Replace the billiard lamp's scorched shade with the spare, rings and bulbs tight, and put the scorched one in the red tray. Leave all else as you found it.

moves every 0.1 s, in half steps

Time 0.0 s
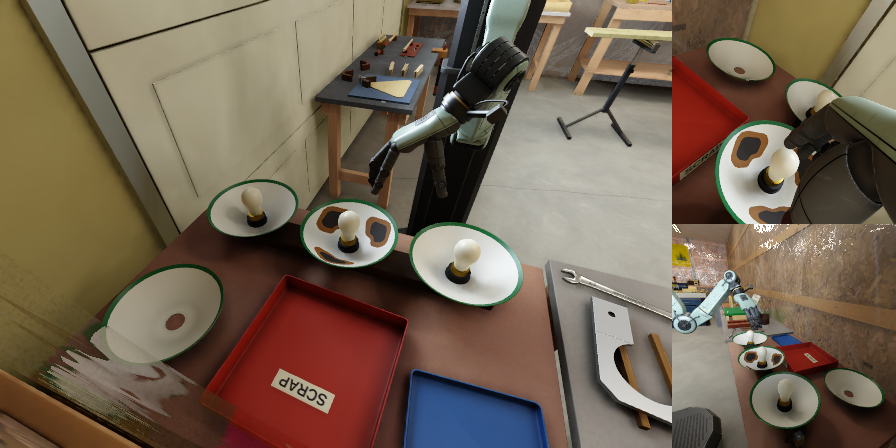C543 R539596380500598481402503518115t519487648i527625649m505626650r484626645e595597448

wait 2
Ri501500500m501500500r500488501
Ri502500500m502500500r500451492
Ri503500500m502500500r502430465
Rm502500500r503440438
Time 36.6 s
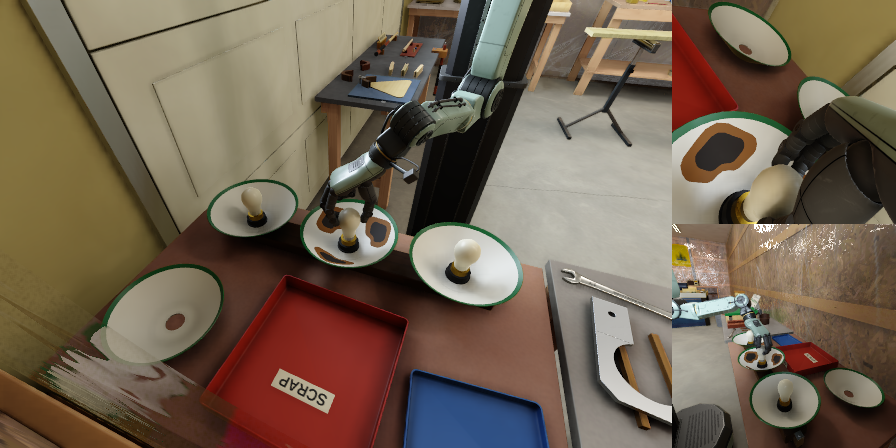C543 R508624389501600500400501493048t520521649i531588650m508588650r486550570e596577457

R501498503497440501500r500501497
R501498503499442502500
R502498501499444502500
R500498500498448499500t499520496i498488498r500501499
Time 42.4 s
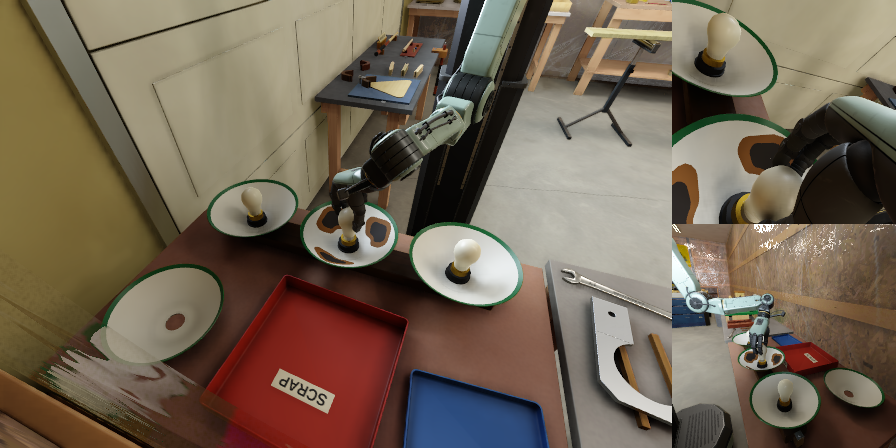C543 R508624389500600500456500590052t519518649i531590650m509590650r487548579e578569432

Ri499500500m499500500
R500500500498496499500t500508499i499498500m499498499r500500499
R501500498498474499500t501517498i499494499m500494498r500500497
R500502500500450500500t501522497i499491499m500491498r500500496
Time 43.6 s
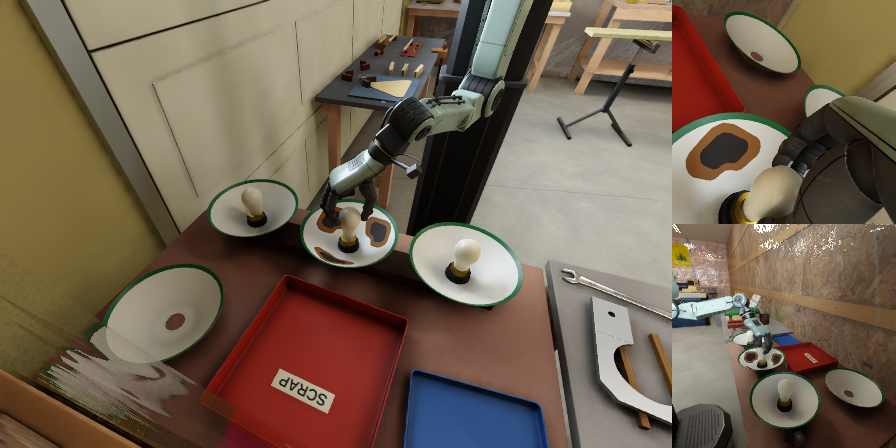C543 R508624389500600500401500485048t520521649i531588650m508588650r487549570e597577458

R499500502497442501500
R500502500498444499500
R500500500500446500500r500502499
R500500500499448502500
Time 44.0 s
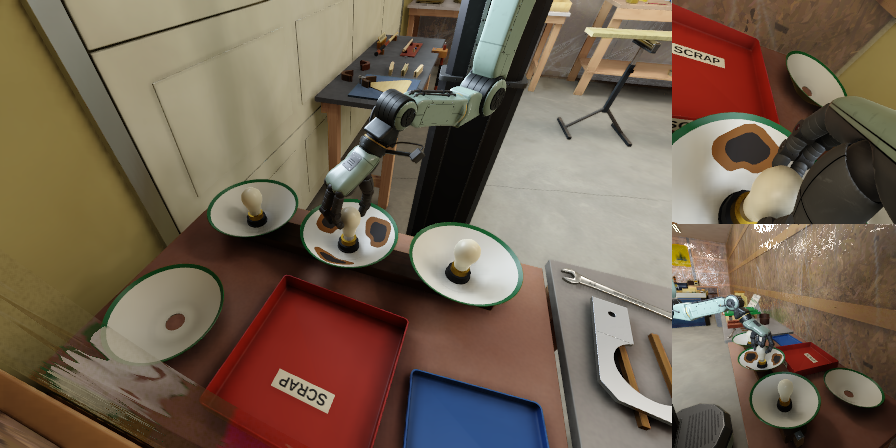C543 R508623389500600500416500445048t520521649i531588650m508588650r486551568e599577461

R500500500498448499500
R499500502498448499500
R499500502498446499500
R500500500500442500500
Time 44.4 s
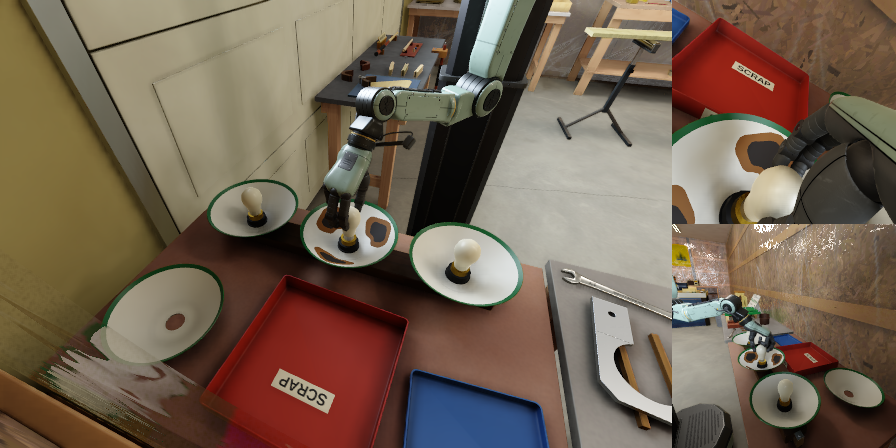C543 R508623389500600499445500416048t520521649i531588650m508588649r486552568e596577460

R500500500500438500500
R499500502500434500500
R499500502500430500500
R500500500501426498500
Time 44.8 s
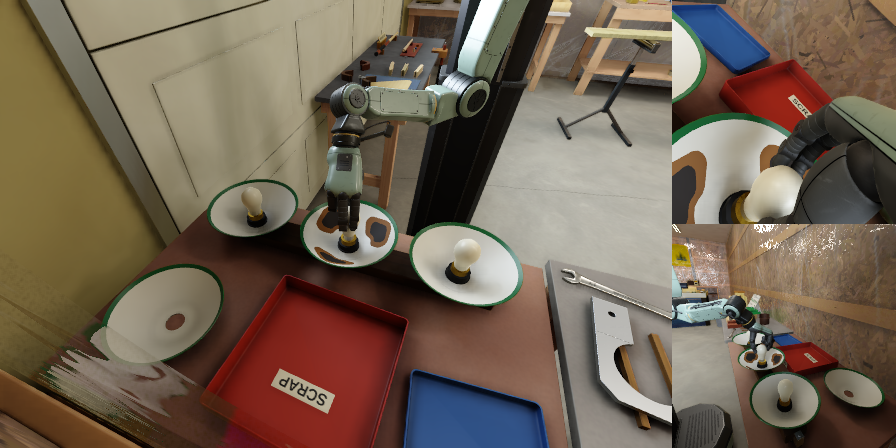C543 R509623390499600499494499400048t520521649i531588650m508588649r486552568e585575456

R498500499501420498500
R497500501501416498500
R499496502501412498500
R500494500501414498500
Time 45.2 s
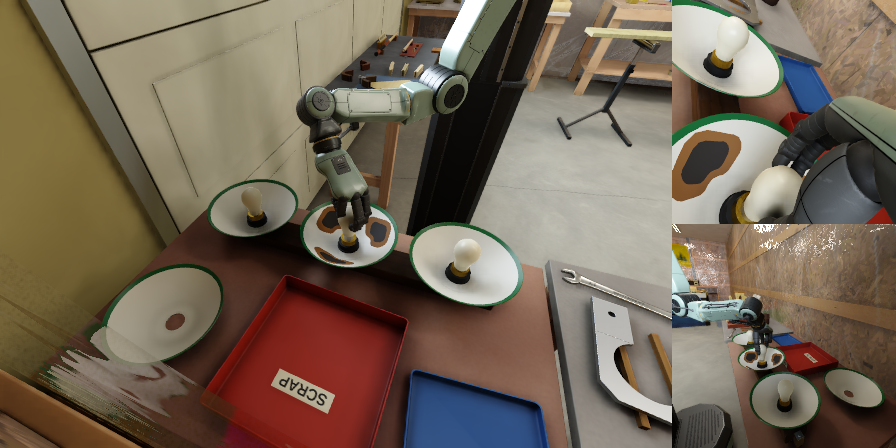C543 R508623390500600499556499417048t520521649i531588650m508588649r486552568e568570449

R498490499501422498500
R500490500501436498500
R502494501503464499500
R502498501503488499500
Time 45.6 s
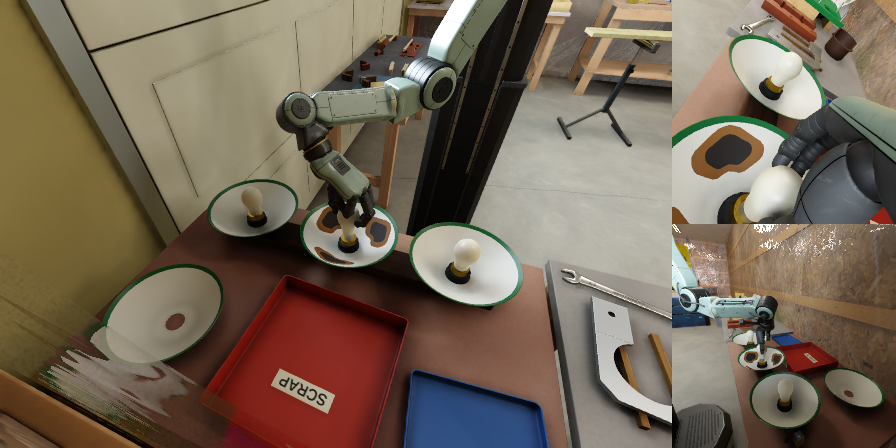C543 R508622390500600499583499444048t519521649i531588650m508588649r486552568e557563441

hold
hold
R500488500500506500500
R502476497500514500500
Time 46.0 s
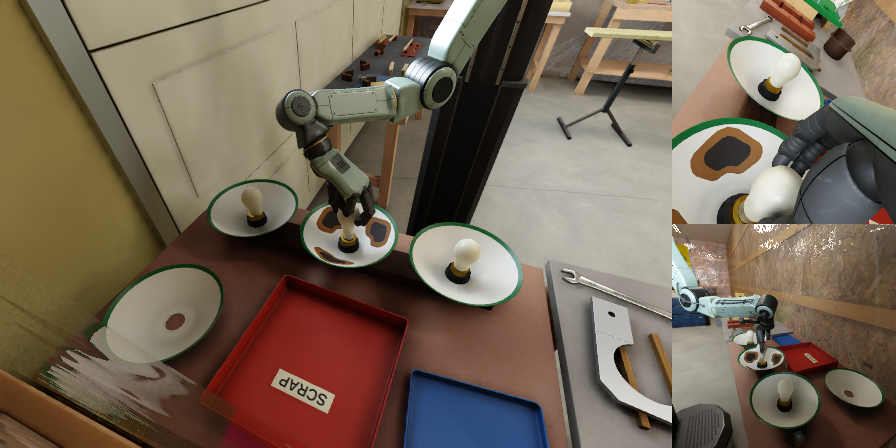C543 R508620389500600499581499442048t519521649i531588650m508588649r486552568e557563441

R508464491494526501500
R517456480486536503500
R533460464478544505500
R545466448471550508500
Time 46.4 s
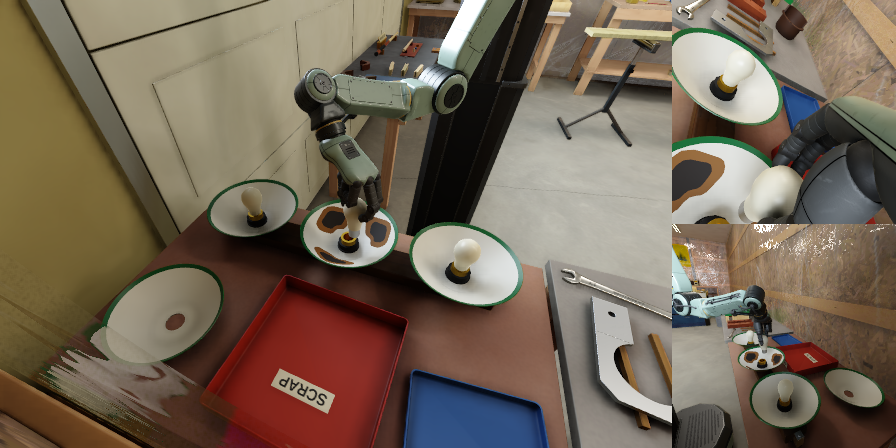C543 R513611383496599488561493421048t519521649i531588650m508588649r486552568e566569447

R555472436470552507500
R564480427471552505500
R567486422473552502500
R569492418478550498500
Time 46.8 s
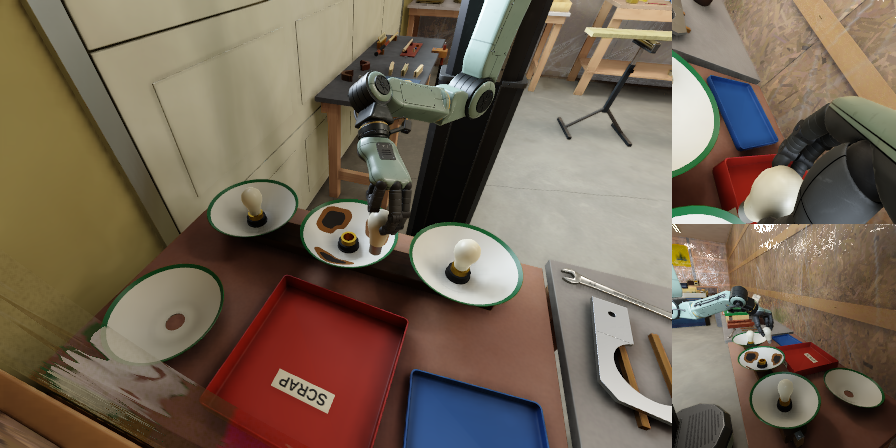C543 R526607366485595473527477406048t519521649i531588650m508588649r486552568e589576455

R570500417480546494500
R568508420484542492500
R566516423486540489500
R560518432488534490500
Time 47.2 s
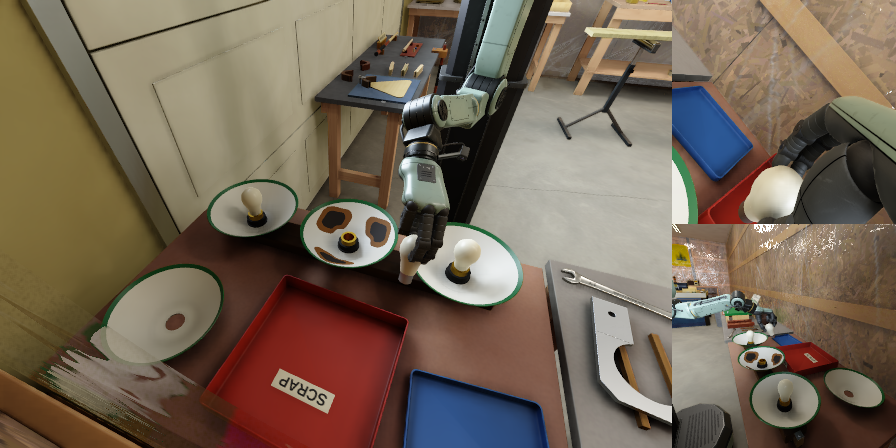C543 R541609348483593469494467406048t519521649i531588650m508588649r486552568e601577461

R555520440492530490500
R549520446497528491500
R546520451498526492500
R545520455500524493500
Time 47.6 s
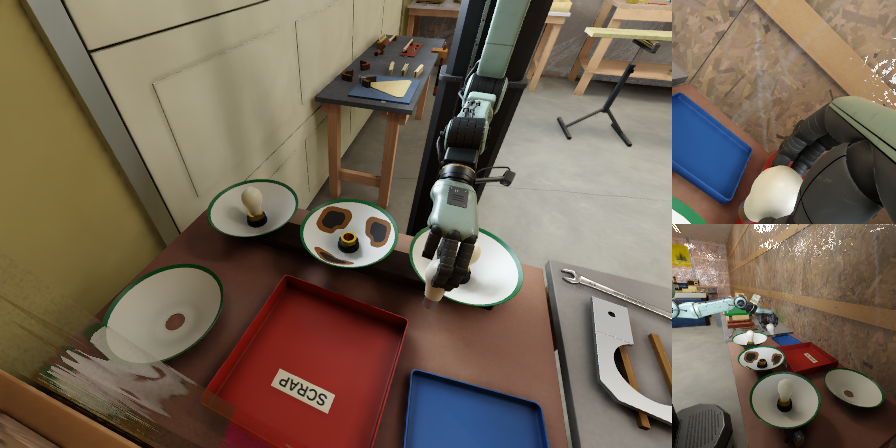C543 R551614337483594471472467410048t519521649i531588650m508588649r486552568e601577461

R545522455501524491500
R545522455504526491500
R547524456506528490500
R552530452510530488500
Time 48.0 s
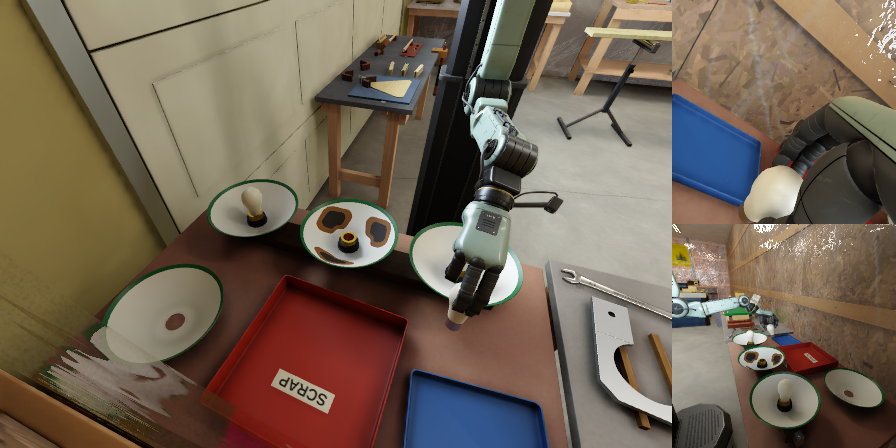C543 R562619328485596478452474416048t519521649i531588650m508588649r486552568e600577453

R561536446515536484500
R565540447520538480500
R562546452521536478500
R550548463518530479500
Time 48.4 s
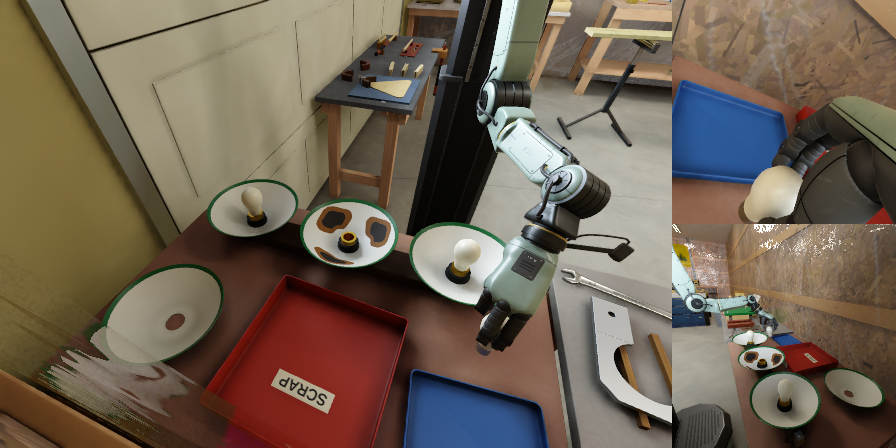C543 R576630317496600496428494431048t519521649i531588650m508588649r486552568e601572432

R529546481511518486500
R512540493504506493500
R502532501
R499522502
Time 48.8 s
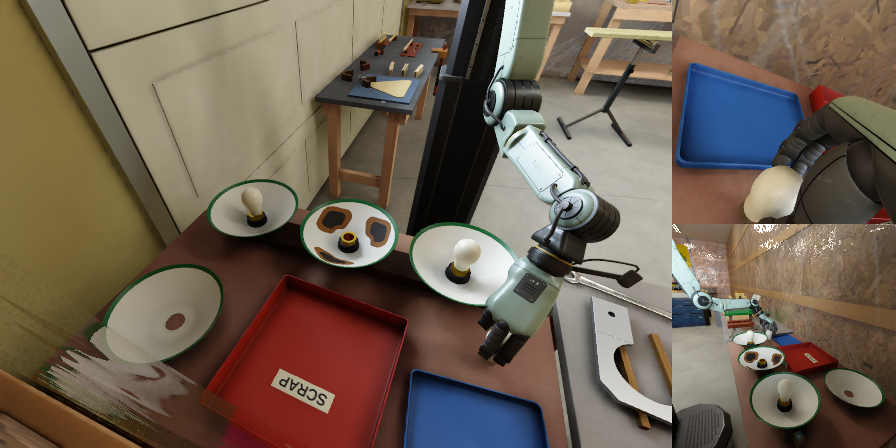C543 R579638316500600500424500435048t519521649i531588650m508588649r486552568e602569424

R500512500
hold
hold
hold
R499500502
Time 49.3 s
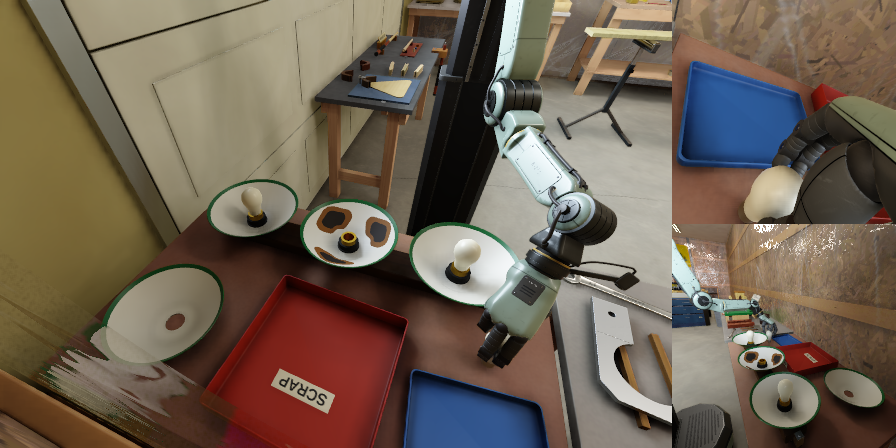C543 R579639316500600499424500435048t519521649i531588650m508588649r486552568e602569424

R500502500
R500504500
R500506500
R500506500
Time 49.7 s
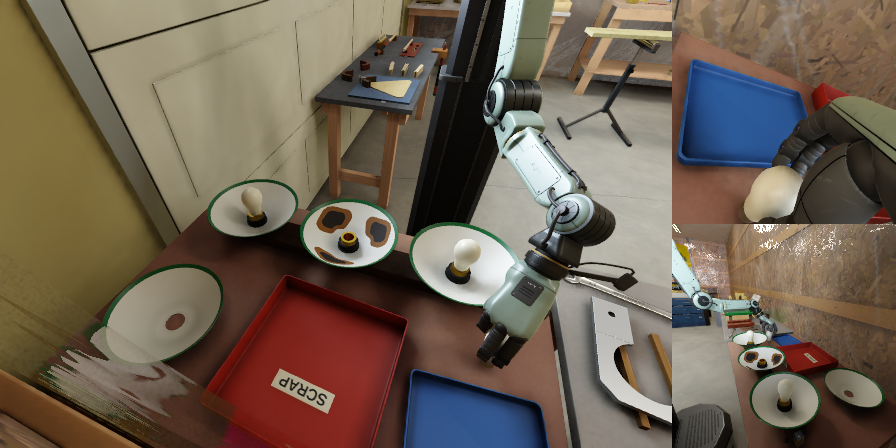C543 R579640316500600499424500435048t519521649i531588650m508588649r486552568e602569424

R500506500t502521496m499491498
R500508500
R500508500
R499508502
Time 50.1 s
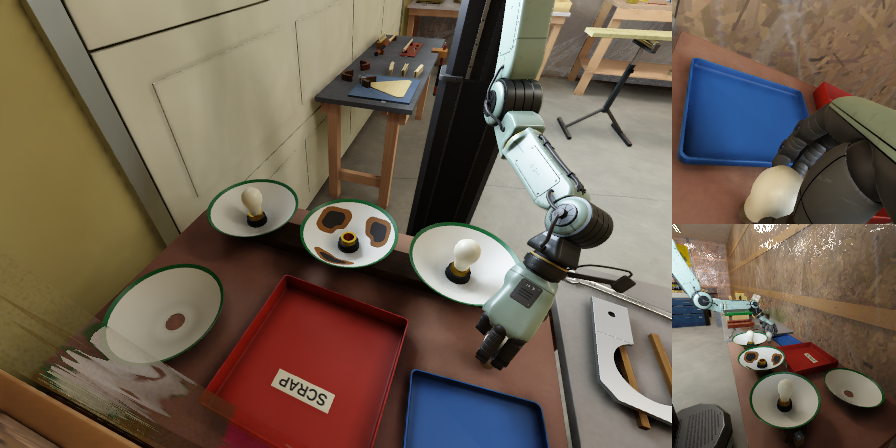C543 R579641315500600499424500435048t520521648i531588650m508588650r486552568e602569424

R499512502
R500500500
hold
hold
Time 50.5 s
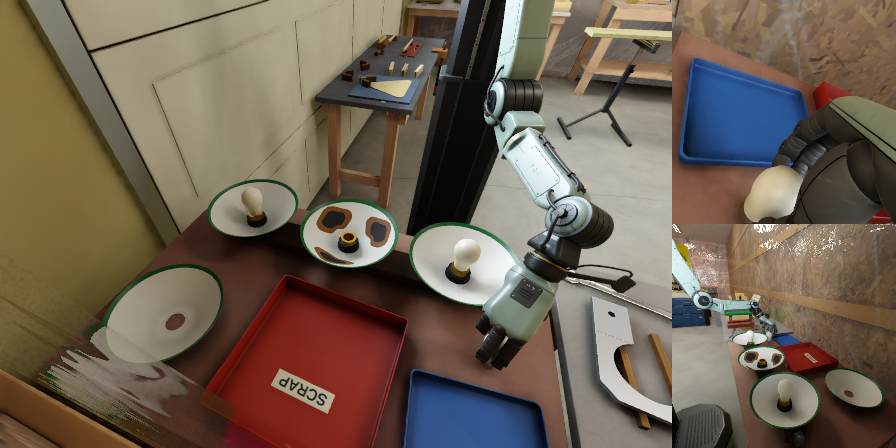C543 R579641315501600499424500435048t520521648i531588650m507588650r486552568e601569424

hold
hold
hold
R499500502t501513498i500493499m500494499
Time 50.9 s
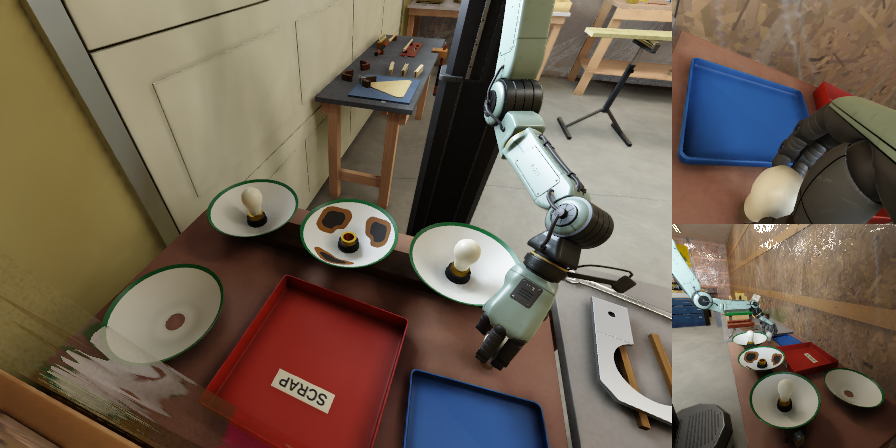C543 R579641316500600499424500435048t520521648i531588650m507588650r486552568e602569424

R499500502502498501500t500503500i500498500m500499500
Rt500499500i500501500m500501500
R500500500500500500500
Rt500500499i500501500m500501500
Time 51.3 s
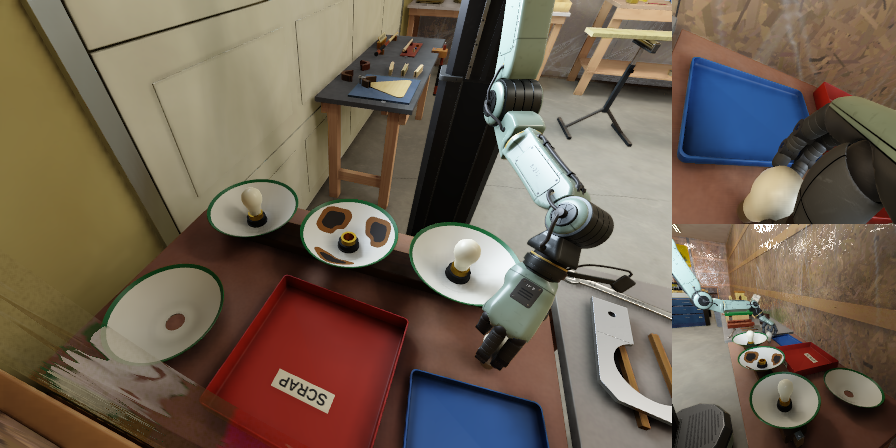C543 R579641316500600500425500434052t519519649i531590650m508590650r486552568e602569424

Rt500499500i500501500m500501500
Rt500497500i500504500m500504500
Rt500493500i500509500m500508500r500498504
R500496500t500491500i500511500m500510500r500499506
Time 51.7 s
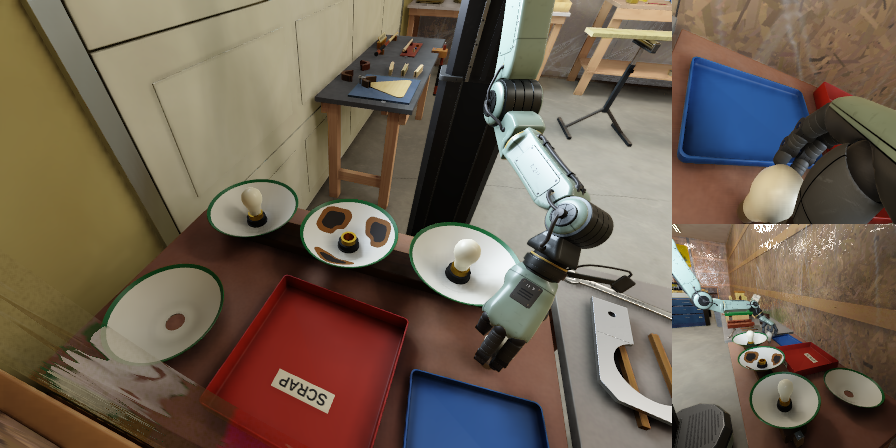C543 R579641316500600500425500434063t519514648i531596650m508596650r487550570e601569424

R500484500t500495500r500499506
R500470500500502500500t500501500i499500500m501500500r500499507
R499456502500504500500t500502500i500498500m501499500
R492450509496510500500r500499505
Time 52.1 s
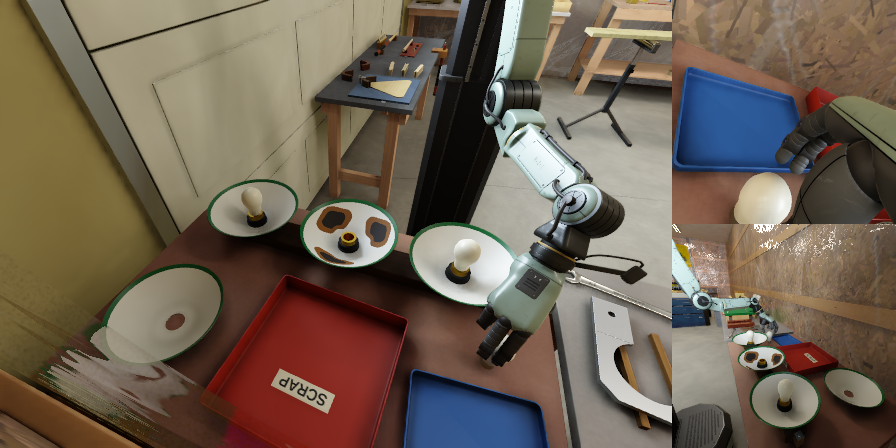C543 R578633316500600499423499436068t519512648i531599650m508599650r487549578e602569425

R477450528483522496500
R460454548474536495500
R446462565467550496500
R437472576466558497500
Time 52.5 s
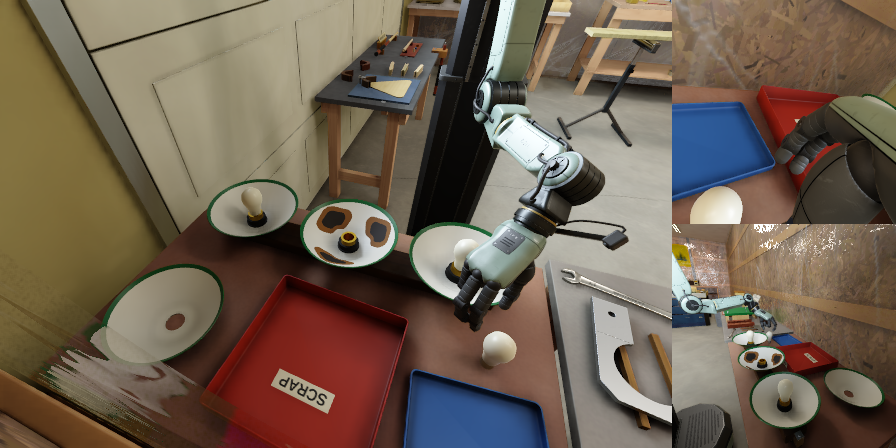C543 R569624327500598478407492463068t519512648i531599650m509599650r487549580e601574438

R428482582469562499500
R426488583477564499500
R424494582484564499500
R423498584489562498500
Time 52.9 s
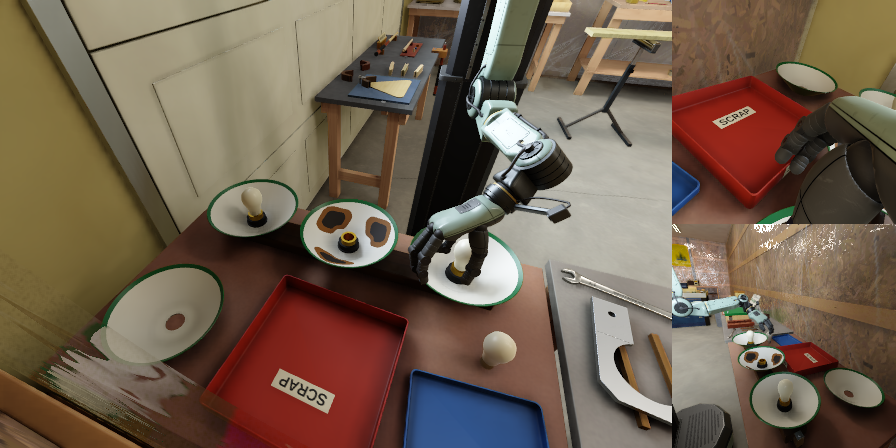C543 R552621344487593465401491512068t519512648i531599650m509599650r487549580e601576450

R423502584494560494500
R421504582500560493500
R422504581504560491500
R422508578509560487500
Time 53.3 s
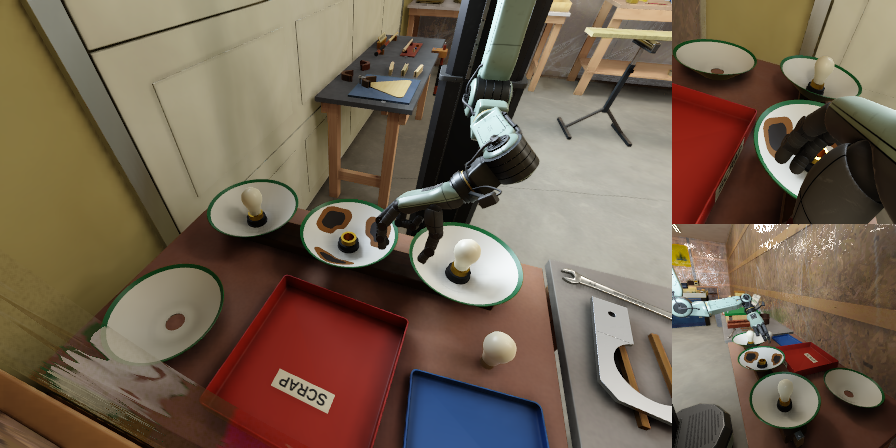C543 R534621363480594472416498554068t519512648i531599650m509599650r487549580e599576449

R420512577511560483500
R420516577515562481500
R421520575520562477500
R425522568519556474500
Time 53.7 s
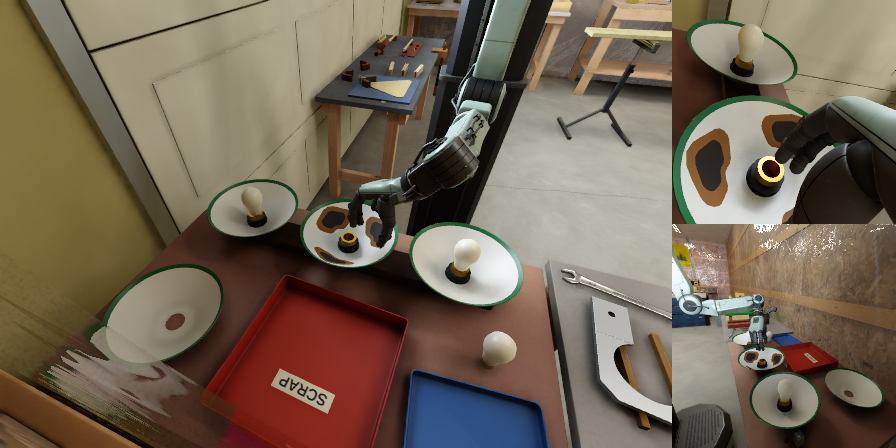C543 R517625380487599490448501586068t519512648i531599650m509599650r487549580e589573438

R436522559516548475500
R452520545513538480500
R469514530509524487500
R484506518504514493500
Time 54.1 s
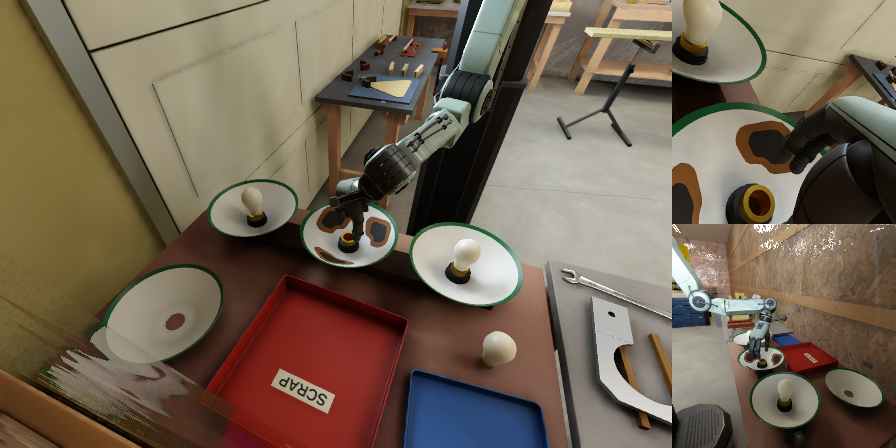C543 R509630389499600500471500596068t519512648i531599650m509599650r487549580e576567429

R494502506
hold
hold
R500500500
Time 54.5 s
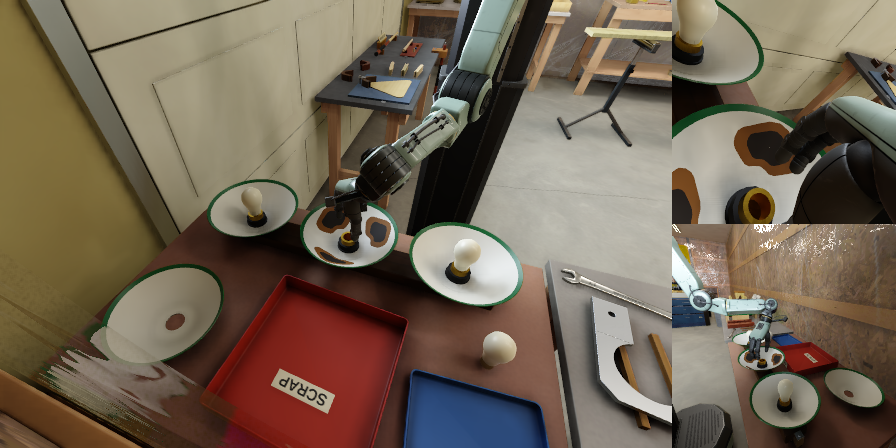C543 R508630390500600500472500596068t519512648i531599650m509599650r487549580e575567428

R500502500500504500500
R500506500500510500500
R500514500501522498500
R500524500501538498500
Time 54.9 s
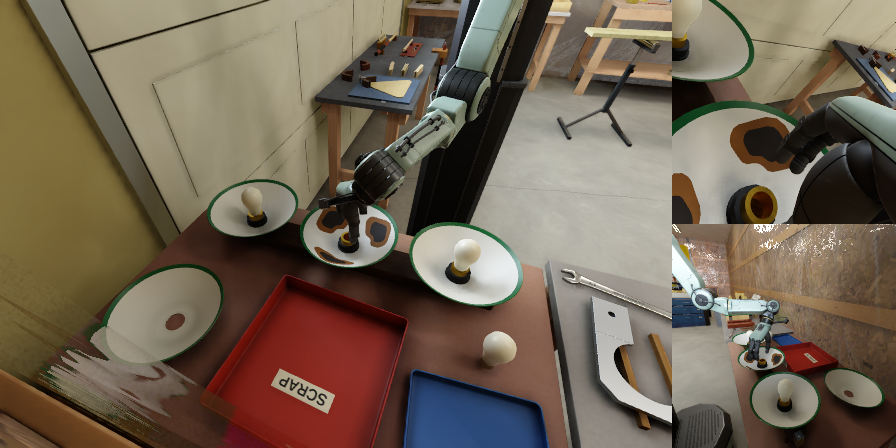C543 R508632390500600500485500599068t519512648i531599650m509599650r487549580e572565426

R498532499500550500500
R500536500500556500500
R500536500500556500500t500503500i500498500m500498500
R499532502498550499500t500505500i500495500m500495500
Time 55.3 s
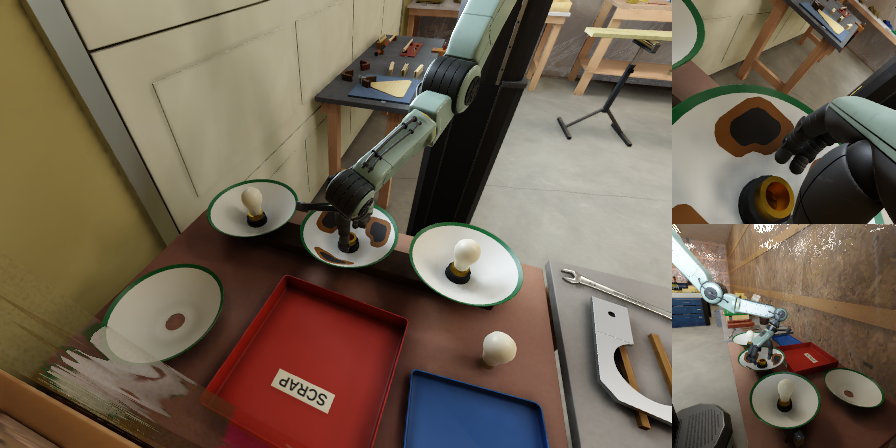C543 R508640389500600501526499596065t519514648i531598650m509598650r487549580e562557418

R500528500498546499500t500505500
R500520500500536500500t500505500i500495500m500495500
R500514500500524500500t500504500i500495500m500495500
R500508500498514499500t500504500i500495500m500495500
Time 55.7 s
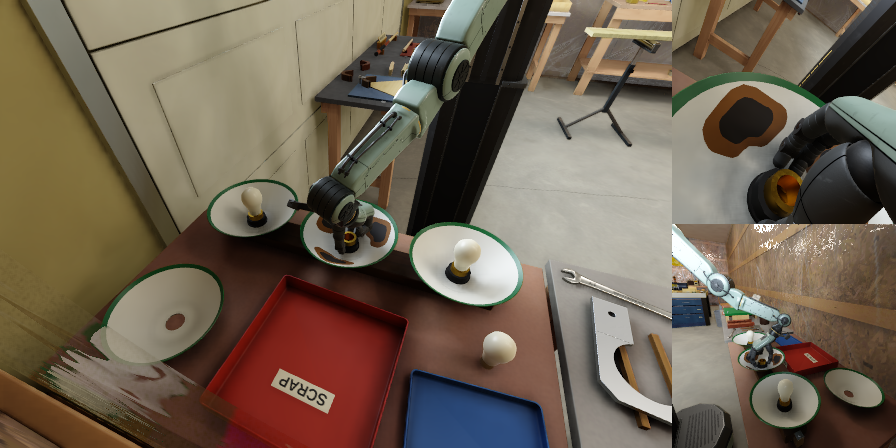C543 R508645390500600501549499587053t520519648i531591650m509592650r487549580e552548413

Rt500504500i500495500m500495500
R502500501500500500500t500504500i500494500m500495500
Rt500499500i500494500m500499500
R500500500i500498500
Rt500509499i499496499m499495498r500500499
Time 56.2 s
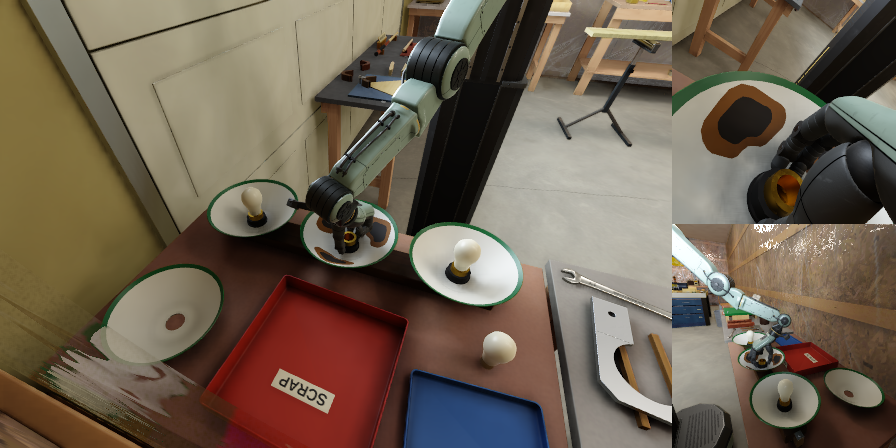C543 R508645390500600500550500587049t520519648i531586650m509589650r487549580e551547413

Rt501523496i499491498m499489497r500500496
Rt503533492i498485496m499484495
Ri498485496r500500496
R500500500500494500500t503532492i498484496m500483495r500500497
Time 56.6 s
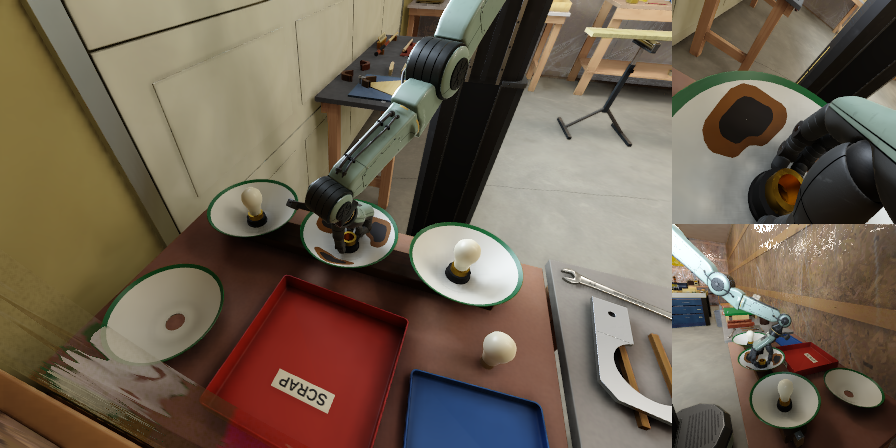C543 R508645389500600500549500587044t520523648i531586650m508587650r487549575e551547413

R500500500500486500500r500500497
R500500500500480500500t502532492r500500497
R500500500500474500500r500501497
R500500500500472500500
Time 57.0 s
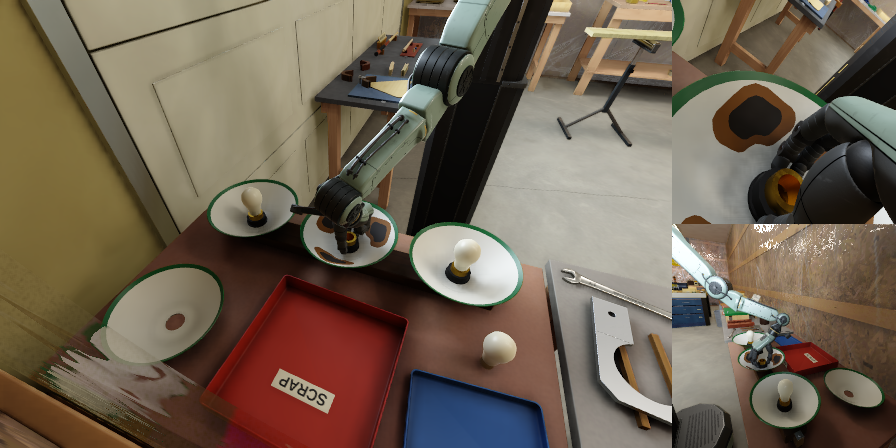C543 R508645389500600500534500594044t520522648i531585650m508587650r487550571e555551415

R500500500500472500500m499484495r500501497
R500500500500472500500
R500500500502472501500r500501497
R500500500502464501500
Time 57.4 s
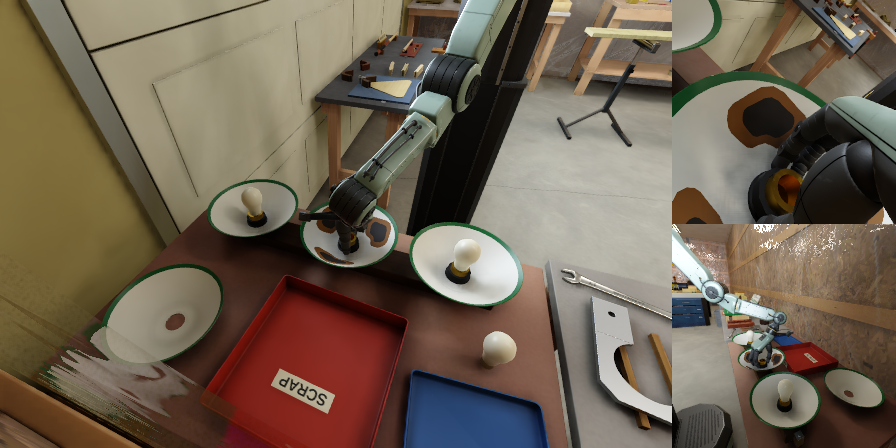C543 R508645389501600501512499599044t520523648i531585650m508587650r487551568e561556417

R500500500500450500500
R502500501499434502500
R502500501499422502500
R502500501500416500500
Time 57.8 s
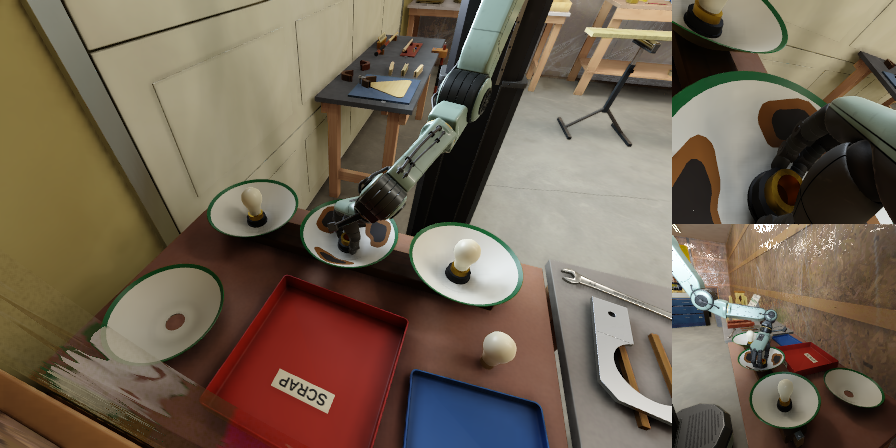C543 R508645389501600500460500592044t520522648i531585650m508587650r487551567e574566427

R502500501500414500500
R502500501499414502500
R502500501499414502500
R501500503499418502500
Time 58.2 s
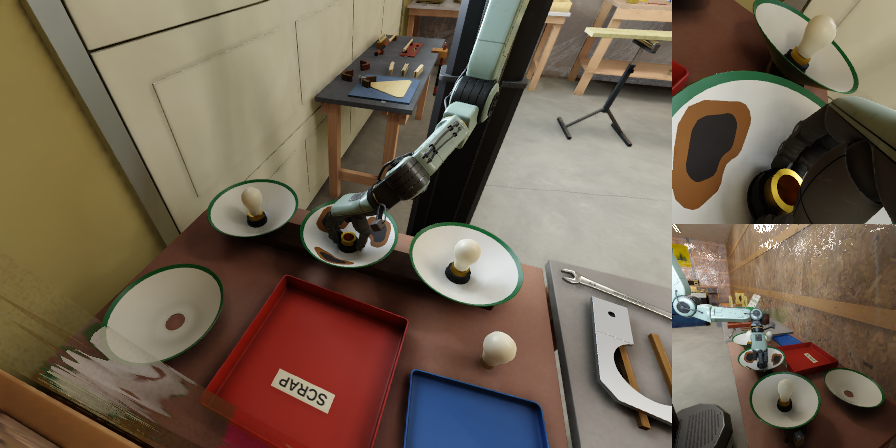C543 R508644389501600501412500548044t521522648i531585650m508587650r487551567e587574443

R501500503499424502500t500532492r500501500
R501500503499430502500
R501500503497436501500
R501500503498442499500
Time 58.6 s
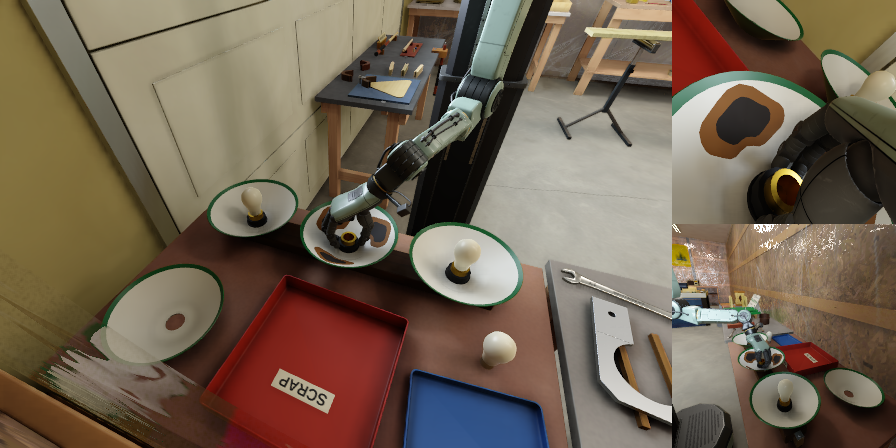C543 R508644389500600500400500497044t521522649i531585650m508587650r487552567e596577456

R501500503500446500500
R501500503497448501500
R501500503497450501500t499532491
R500500504498452499500
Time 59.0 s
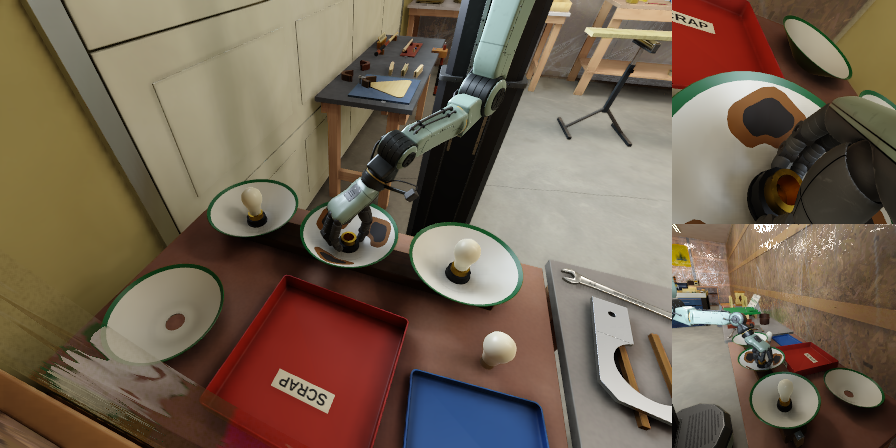C543 R508644389500600501409500458044t521523648i531586650m508587650r487552567e599577461

R500500504498454499500
R500500504498456499500
R500500504498456499500
R498500503498454499500t498531492m500484495
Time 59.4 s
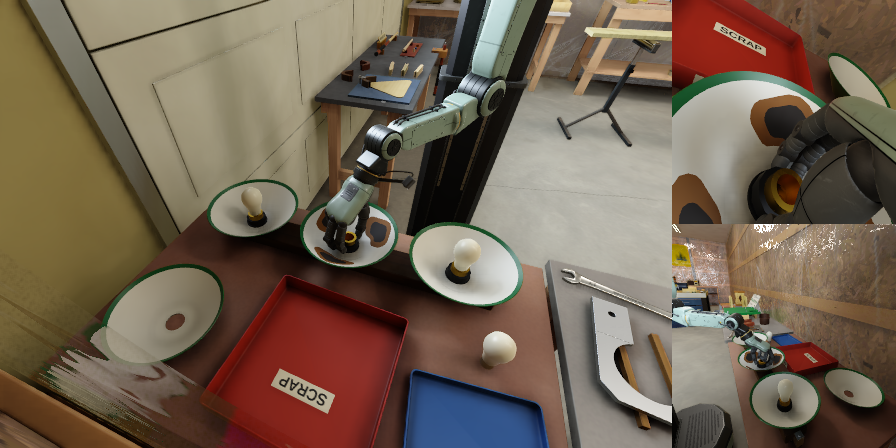C543 R508644389499600500429500430044t521523648i531586650m508587650r487552567e599577461

R498500503501452498500
R498500503501448498500
R498500503499446497500
R498500503499444497500
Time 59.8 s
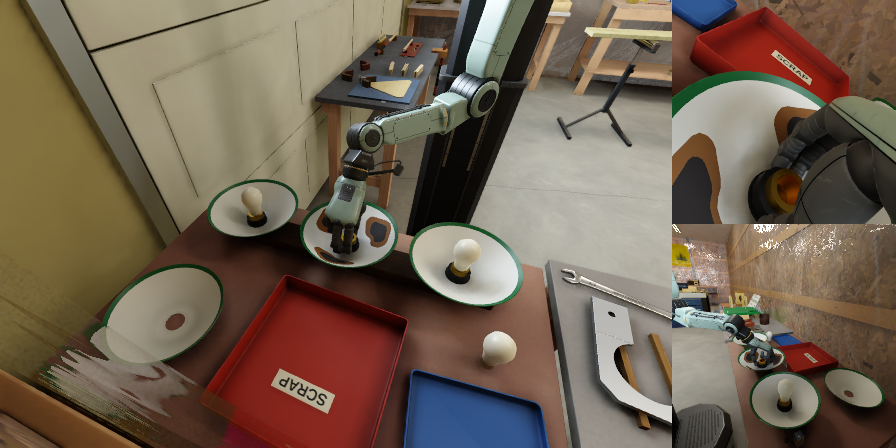C543 R509644389499600500463500407044t519523648i531586650m508588650r487552567e593577458

R498500503499440497500
R496500502499434497500
R496500502501426498500
R496500502501420498500
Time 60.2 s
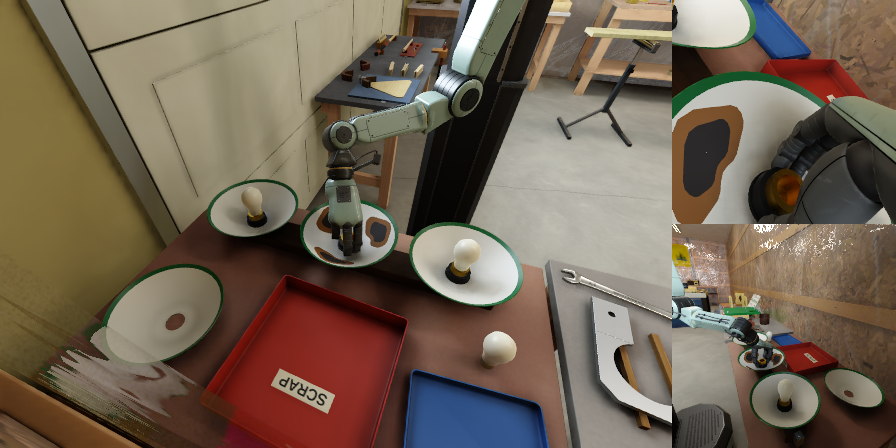C543 R509644389499600500515500401044t519523648i531586650m508588650r487552567e580574454

R496500502500414496500
R496500502502412497500
R494500501501412498500
R496500500501410498500
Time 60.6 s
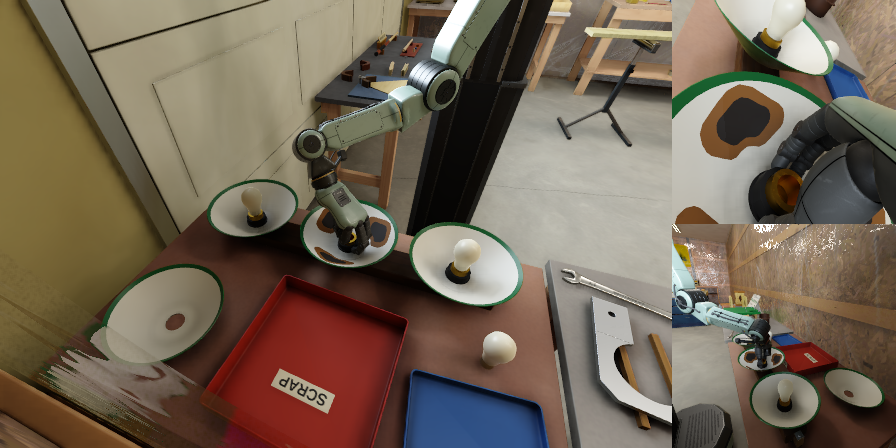C543 R509644389499600499574500433044t518523648i531586650m508588650r487552567e560566444

R496500500501412498500
R496500500503416499500t500522496i499488498m500488497
R498500499503424499500t500506499i500497499m500496499
R498498499503438499500t500499500i500501500m499500500
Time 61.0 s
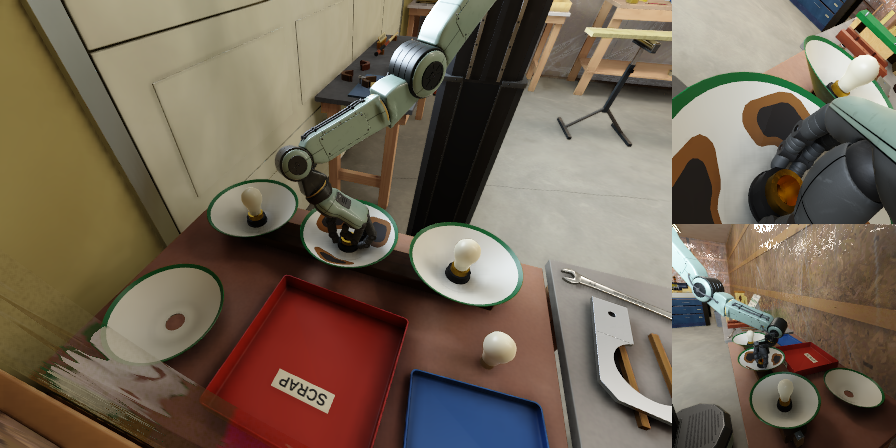C543 R509644389500600499599500487046t519522648i532586650m509588650r487552567e545552430

R498498499503466499500m500501500
Ri499501500
Rt499500500m500501500
R500500500500500500500t499497500i500503500m500503500
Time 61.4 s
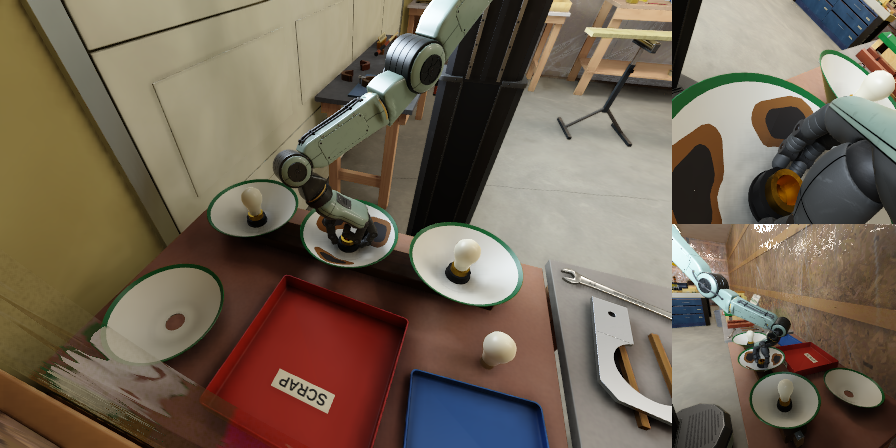C543 R508644390500600500600500497049t519521648i531588650m508590650r487552567e543548426

Rt500494500i500508500m500507500r500498504
Rt500494500i500509500r500497507
Rt501497500i500505500m500503500r500497508
R500500500500506500500t501500500r500499507
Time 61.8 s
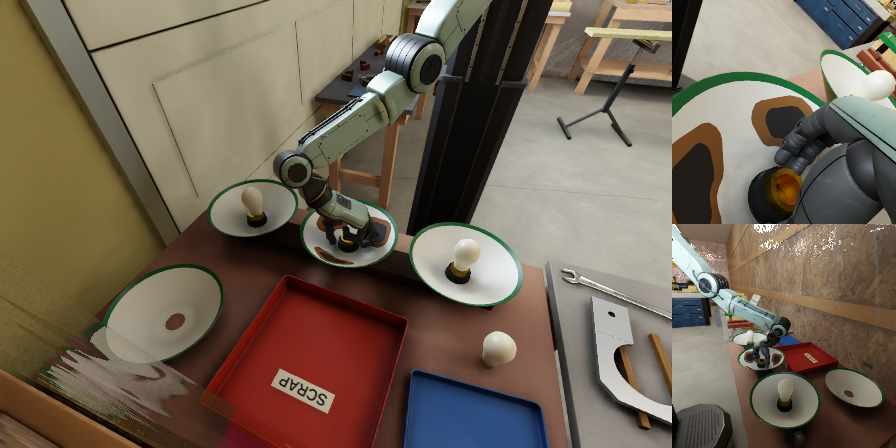C543 R508644389500600500600500497062t519515648i531597650m508596650r487549575e542548426

R500500500500532500500r500500505
R499500502500558500500
R501500503500572500500r500500502
R502500501500580500500
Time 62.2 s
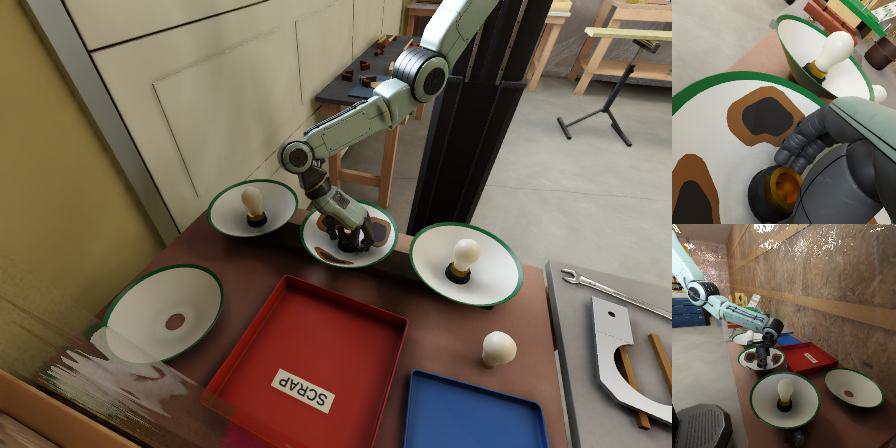C543 R508644389500600501588500453061t519516648i531596650m508596650r487549579e549557435

R502502501500586500500
R502502501499590502500
R502500501497590501500
R502500501497590501500
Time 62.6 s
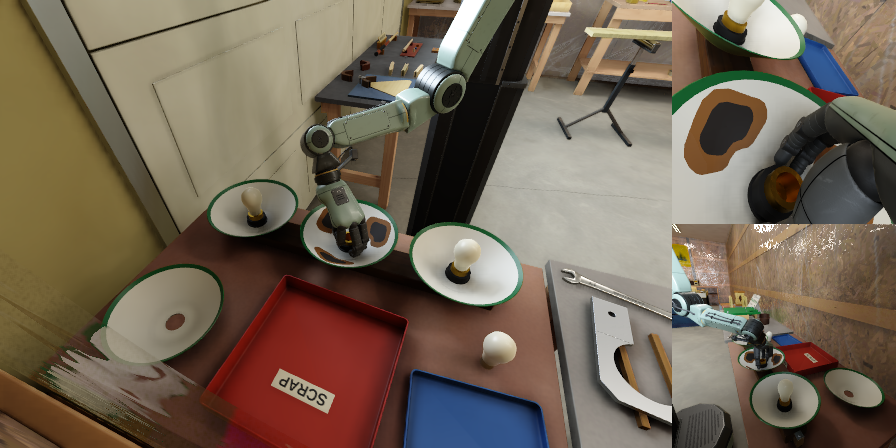C543 R508644389500600500539500408061t519516648i531596650m508596650r487549580e566569448

R502500501499586502500
R502500501500580500500
R501500498499576502500
R500502500499570502500
